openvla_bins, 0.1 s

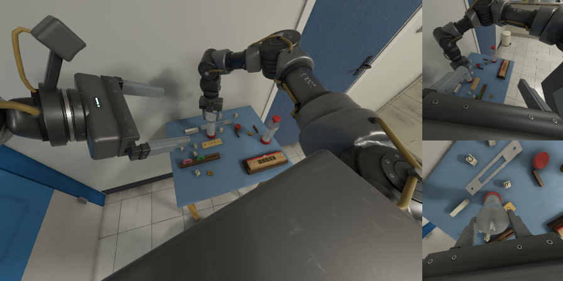R 0 -123 759, 0 60 80, 98 14 -11, 59. L -80 -47 264, 68 -13 72, 48 82 -31, 110. Camera 681, 0 -60 -80

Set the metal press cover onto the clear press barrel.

128 128 128 128 155 165 115 128 128 128 128 128 128 255
